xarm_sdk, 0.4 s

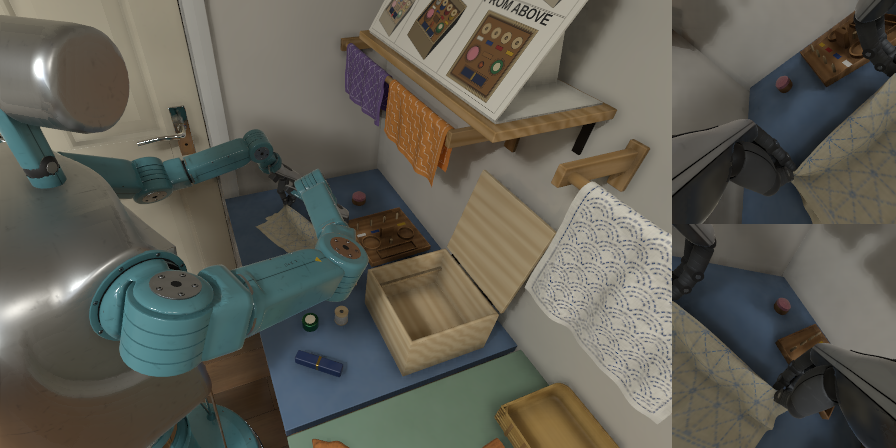R 596 -48 46, -19 3 -98, 97 -16 -19, 0, tips 15 47 121, 22 55 124, 4 55 124. L 633 153 46, -19 3 -98, -96 18 19, 0, tips 12 -45 122, 20 -52 124, 4 -52 124. Base. Camera -18 -554 807, 59 46 -67, 63 -78 2
right.set_servo_cartesian([596.1, -47.7, 45.9, -169.0, 0.1, 80.4])
right.set_gripper_position(0)
right.move_thumb(14.7, 47.4, 121.3)
right.move_index(22.1, 55.5, 124.3)
right.move_middle(4.1, 54.5, 123.6)
left.set_servo_cartesian([633.4, 153.4, 45.6, 169.0, 0.0, -100.6])
left.set_gripper_position(0)
left.move_thumb(12.4, -45.2, 121.7)
left.move_index(20.5, -52.0, 124.4)
left.move_middle(3.8, -52.5, 124.1)
base.move(0.0, 0.0, 0.0)

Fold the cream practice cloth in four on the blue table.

right.set_servo_cartesian([623.8, -53.3, 27.2, -168.1, 0.0, 83.2])
right.move_thumb(19.8, 74.6, 105.4)
right.move_index(19.5, 34.9, 114.0)
right.move_middle(4.8, 46.1, 119.2)
left.set_servo_cartesian([661.8, 149.9, 26.3, 168.0, 0.2, -100.6])
left.move_thumb(19.5, -74.5, 104.8)
left.move_index(19.6, -30.0, 112.5)
left.move_middle(4.8, -42.1, 118.6)
base.move(0.1, 0.1, 0.0)
